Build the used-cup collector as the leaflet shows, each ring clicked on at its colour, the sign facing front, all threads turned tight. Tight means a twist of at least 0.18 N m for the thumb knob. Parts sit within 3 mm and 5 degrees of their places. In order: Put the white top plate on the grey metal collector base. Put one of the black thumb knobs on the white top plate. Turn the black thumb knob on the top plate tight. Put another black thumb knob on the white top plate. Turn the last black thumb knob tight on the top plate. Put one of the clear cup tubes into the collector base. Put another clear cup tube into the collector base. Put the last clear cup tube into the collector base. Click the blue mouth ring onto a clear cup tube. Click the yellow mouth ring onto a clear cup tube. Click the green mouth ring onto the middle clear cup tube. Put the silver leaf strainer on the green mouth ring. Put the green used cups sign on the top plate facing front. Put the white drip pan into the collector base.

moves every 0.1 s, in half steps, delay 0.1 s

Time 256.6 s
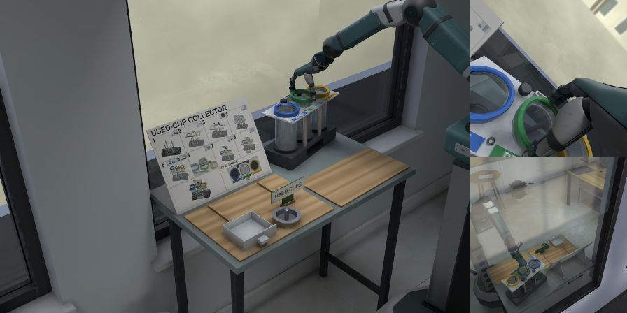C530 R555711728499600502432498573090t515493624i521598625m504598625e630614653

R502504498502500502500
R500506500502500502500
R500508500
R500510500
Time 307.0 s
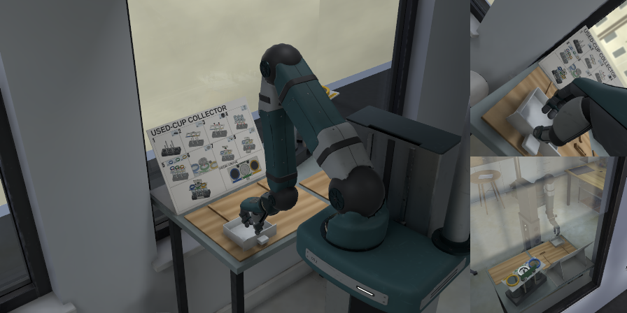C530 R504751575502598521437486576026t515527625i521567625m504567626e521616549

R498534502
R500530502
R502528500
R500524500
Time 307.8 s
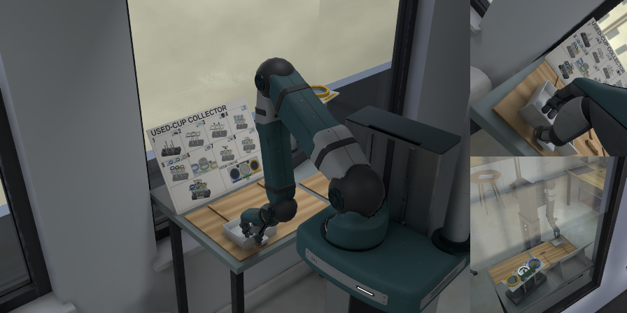C530 R504761575503598520438486577026t515527625i521567625m504567626e518625554

Rt500506500i500495500m500494500
hold
Ri500495500m500494500
Rt500505500i500495500m500494499
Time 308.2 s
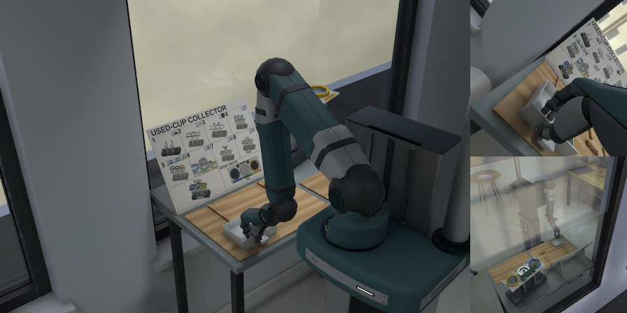C530 R503761575502598520438486577015t516532625i521562625m505561626e518625554

Rt500505500i500495500m500494500
Rt499505500i500495500m500494500
Rt499505500i500495500m500497500
Rt499500500i500495500m500500499
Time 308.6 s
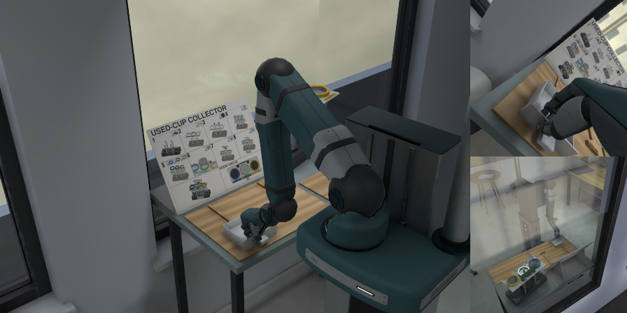C530 R503761575502598520438486577006t515536625i521557626m504556626e518625554

Rt500502499i500497500m500498499
Rt501516494i500491496m500493497
Rt504530487i499483491m500488495
Rt505538480i498476487m500485493
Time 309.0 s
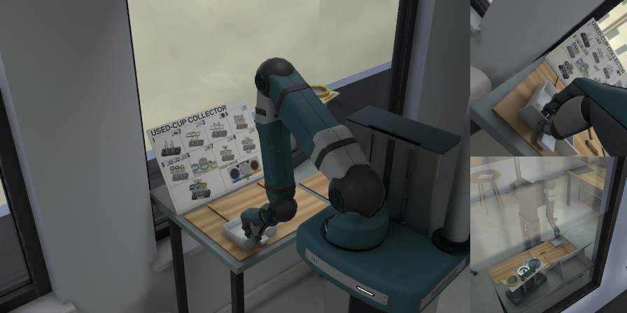C530 R503761575502598520438486577003t515537624i521555625m504555626e518625554

R500498500i498477488
R500488500
R498476500
R490474500502498500500m504488493
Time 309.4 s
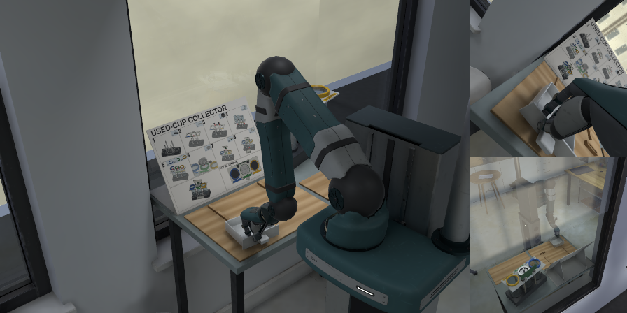C530 R503759575502598520438486577001t515538624i520555625m501554625e519623552

R480474499502494500500
R457470498500490500500
R436464502500486500500
R420474508500484500500
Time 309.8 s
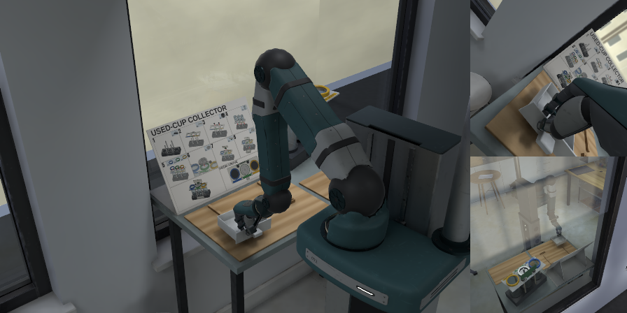C530 R494752575501598520432486572001t515539624i520555625m502554625e516616546

R417488513500486500500
R433498512500488500500
R455504507
R478504501500496502500
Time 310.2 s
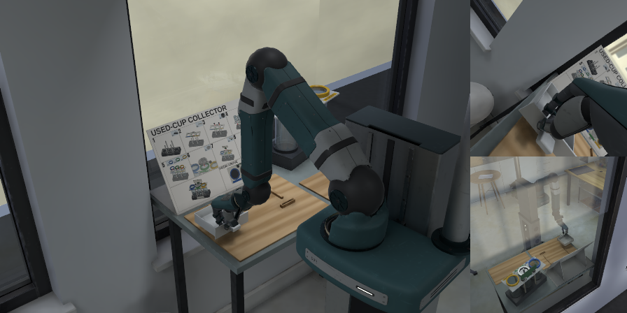C530 R481751578500598520426486566001t515539624i520555625m502554625e512615543

R492500499
hold
hold
Rt504536481m503487493
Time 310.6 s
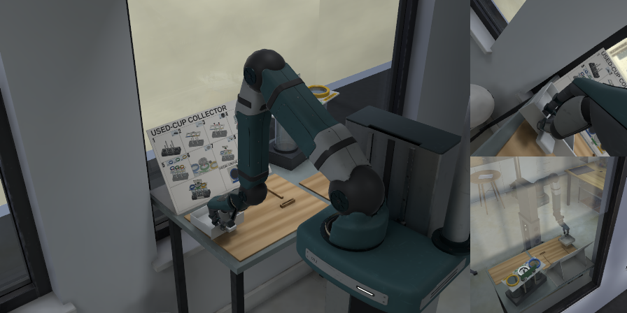C530 R479751578499598520426486566001t515539624i520555625m502554625e511616542

B497500500
B491500500
B483500500
B477500500
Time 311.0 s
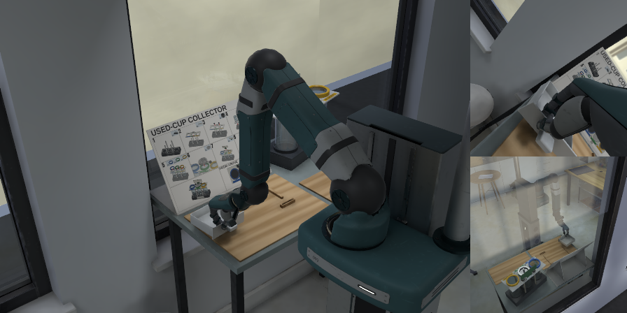C530 R482751580499598520426486565001t516538624i521555625m508554626e514616545

B470500500
B464500500
B458500500
B453500499
